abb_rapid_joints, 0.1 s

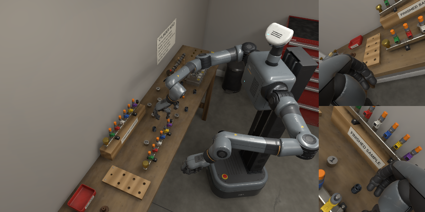R joints 79 17 -56 55 -135 83 -116, 660 70 121, -11 5 -99, 96 -25 -12, 36, tips 16 21 123, 26 74 125, 6 74 125, -13 40 67. L joints 4 93 -6 108 81 -52 19, 557 463 163, 0 0 -100, -100 7 0, 41, tips 17 -18 124, 26 -75 124, 6 -76 125, -13 -40 67. Torso joints 664. Base. Camera 770 1046 1194, -6 -71 -71, -100 9 0
T_ROB_R: MoveAbsJ [78.8,17.0,-55.7,55.3,-135.1,83.2,-115.8], vmax, fine, tool0;
T_ROB_R: g_MoveTo 36.5;
T_ROB_R: Set_thumb [16.4,21.0,123.1];
T_ROB_R: Set_index [26.0,74.0,124.5];
T_ROB_R: Set_middle [5.6,73.8,124.7];
T_ROB_R: Set_ring [-13.1,40.0,66.6];
T_ROB_L: MoveAbsJ [3.6,92.7,-5.6,107.9,80.6,-51.9,19.2], vmax, fine, tool0;
T_ROB_L: g_MoveTo 41.2;
T_ROB_L: Set_thumb [17.1,-17.8,124.0];
T_ROB_L: Set_index [26.1,-75.1,124.2];
T_ROB_L: Set_middle [5.6,-75.9,124.7];
T_ROB_L: Set_ring [-13.1,-40.3,66.6];
Set_torso [663.6];
Set_base [0.0,0.0,0.0];

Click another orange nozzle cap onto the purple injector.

T_ROB_R: MoveAbsJ [79.9,18.8,-56.4,58.7,-134.9,85.4,-114.4], vmax, fine, tool0;
T_ROB_R: g_MoveTo 30.3;
T_ROB_R: Set_thumb [17.4,25.9,123.1];
T_ROB_R: Set_index [26.0,71.0,124.5];
T_ROB_R: Set_middle [5.6,69.8,123.7];
T_ROB_R: Set_ring [-13.1,40.0,64.6];
T_ROB_L: MoveAbsJ [3.1,93.0,-5.0,108.1,80.9,-51.8,19.2], vmax, fine, tool0;
T_ROB_L: Set_thumb [17.0,-17.8,124.0];
T_ROB_L: Set_index [26.0,-75.2,124.2];
T_ROB_L: Set_middle [5.6,-75.7,124.0];
T_ROB_L: Set_ring [-13.3,-40.0,66.2];
Set_torso [662.7];
